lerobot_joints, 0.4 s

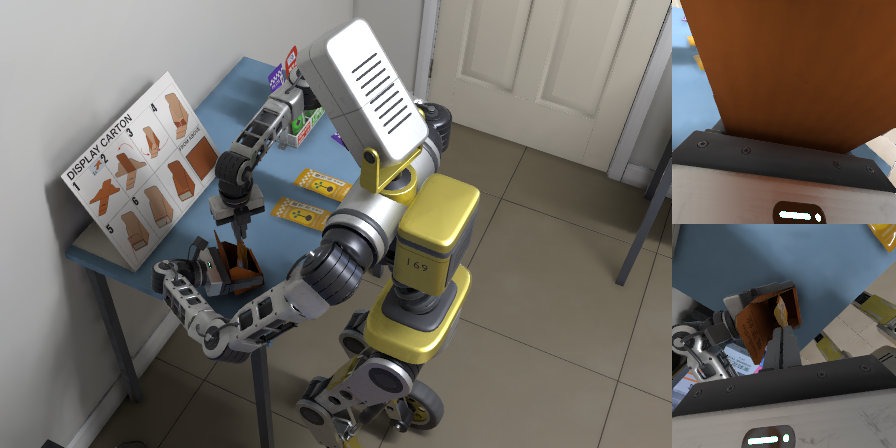R joints 89 5 -93 95 -91 87 -52, 366 60 931, 0 0 -100, -62 -79 0, 2. L joints 37 23 -52 61 -65 96 -106, 355 49 804, -60 -75 -27, -78 62 0, 83. Torso joints 409. Base. Camera -369 1041 2363, 29 -59 -76, -88 -47 2
{"right_j1.pos": 88.8, "right_j2.pos": 4.7, "right_j3.pos": -93.1, "right_j4.pos": 94.9, "right_j5.pos": -91.4, "right_j6.pos": 87.1, "right_j7.pos": -51.6, "right_grip.pos": 2, "left_j1.pos": 36.9, "left_j2.pos": 22.6, "left_j3.pos": -51.8, "left_j4.pos": 61.2, "left_j5.pos": -65.0, "left_j6.pos": 96.1, "left_j7.pos": -106.3, "left_grip.pos": 75, "t1.pos": 409.0, "forward.pos": 0.0, "left.pos": 0.0, "turn_left.pos": 0.0}

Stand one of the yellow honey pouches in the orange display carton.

{"right_j1.pos": 88.5, "right_j2.pos": 5.1, "right_j3.pos": -93.4, "right_j4.pos": 95.7, "right_j5.pos": -91.7, "right_j6.pos": 86.8, "right_j7.pos": -51.2, "right_grip.pos": 0, "left_j1.pos": 36.9, "left_j2.pos": 22.6, "left_j3.pos": -51.8, "left_j4.pos": 61.2, "left_j5.pos": -65.0, "left_j6.pos": 96.1, "left_j7.pos": -106.3, "left_grip.pos": 71, "t1.pos": 409.0, "forward.pos": 0.0, "left.pos": 0.0, "turn_left.pos": 0.0}
